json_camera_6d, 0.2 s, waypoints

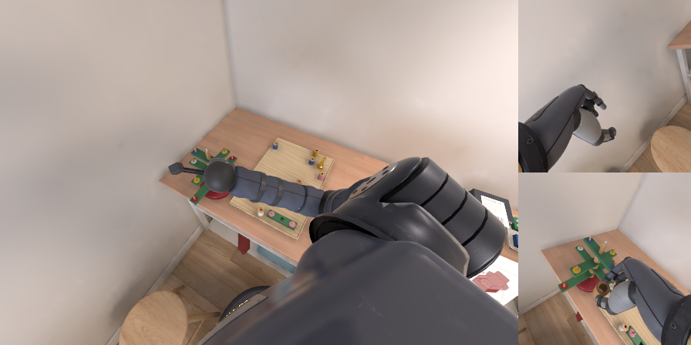R -152 31 662, -27 56 78, 2 -81 59, 12, tips 15 29 124, 16 67 125, 6 45 63, -10 43 56, -22 42 51. L -497 398 359, -16 40 90, 62 75 -22, 26, tips 15 -18 124, 15 -75 126, 7 -44 74, -10 -40 66, -22 -39 60. Base. Head -40 54. Camera 781, 0 -59 -81
{"right": {"position": [-0.152, 0.031, 0.662], "rotation": [-0.963, -0.173, -0.206, 0.019, -0.809, 0.588], "gripper": 0.012, "thumb": [0.015, 0.029, 0.124], "index": [0.016, 0.067, 0.125], "middle": [0.006, 0.045, 0.063], "ring": [-0.010, 0.043, 0.056], "little": [-0.022, 0.042, 0.051]}, "left": {"position": [-0.497, 0.398, 0.359], "rotation": [0.766, -0.522, 0.374, 0.621, 0.751, -0.223], "gripper": 0.026, "thumb": [0.015, -0.018, 0.124], "index": [0.015, -0.075, 0.126], "middle": [0.007, -0.044, 0.074], "ring": [-0.010, -0.040, 0.066], "little": [-0.022, -0.039, 0.060]}, "base": [0.000, 0.000, 0.000], "head": [-0.698, 0.942]}

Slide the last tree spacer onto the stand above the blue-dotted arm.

{"right": {"position": [-0.166, -0.026, 0.661], "rotation": [-0.952, -0.049, -0.301, -0.144, -0.798, 0.585], "gripper": 0.000, "thumb": [0.016, 0.042, 0.121], "index": [0.017, 0.053, 0.122], "middle": [0.006, 0.045, 0.062], "ring": [-0.010, 0.043, 0.056], "little": [-0.021, 0.042, 0.051]}, "left": {"position": [-0.498, 0.398, 0.360], "rotation": [0.766, -0.522, 0.375, 0.621, 0.751, -0.224], "gripper": 0.026, "thumb": [0.015, -0.019, 0.124], "index": [0.015, -0.075, 0.126], "middle": [0.006, -0.044, 0.074], "ring": [-0.010, -0.040, 0.066], "little": [-0.021, -0.039, 0.060]}, "base": [0.000, 0.000, 0.000], "head": [-0.696, 0.941]}
